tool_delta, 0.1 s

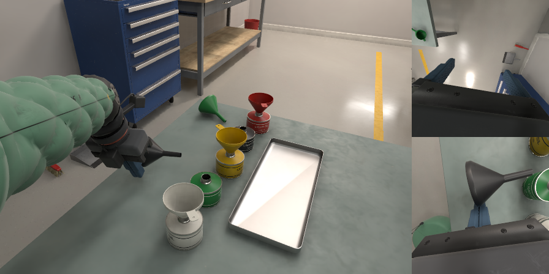R -144 414 487, 20 94 28, 95 -11 -29, 0. L -368 1 1024, 0 100 0, -83 0 56, 110. Camera 460, 1 55 83, 100 -1 0

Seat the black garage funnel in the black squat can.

R533514496495513519500 L500500500500500500500
